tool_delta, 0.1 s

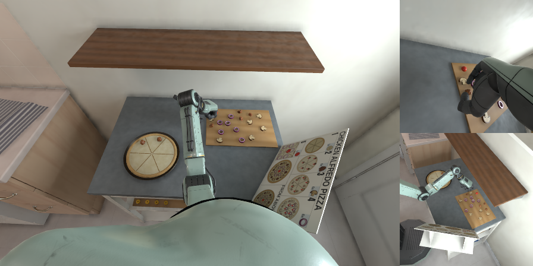R 27 713 614, -1 100 -1, 71 1 70, 15, tips 22 32 129, 23 81 131, 8 52 90, -13 48 79. Base. Head 26 54. Camera 772, 0 81 59, 100 0 0

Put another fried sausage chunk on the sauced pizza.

R482548499499500493499t500500500i500499500m500500500r500500500 B500500500
